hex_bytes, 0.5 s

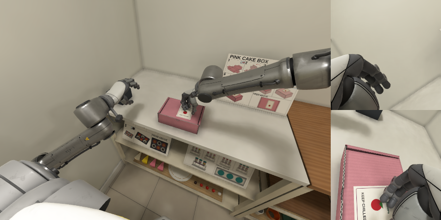R 127 473 500, 9 99 -14, -52 17 83, 40, tips 14 23 134, 25 79 136, 6 78 136, -11 79 131. L -153 378 510, 28 71 65, -28 71 -65, 58, tips 12 -14 135, 25 -88 136, 7 -88 136, -11 -89 131. Base. Head 25 43. Camera 1429, 0 69 73, 100 0 0

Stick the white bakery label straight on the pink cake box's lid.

88179E7CD8008008009D78008008008008008008008008008008008008017FE8068008008006F4800800800800800800800800800800800800800800800800800
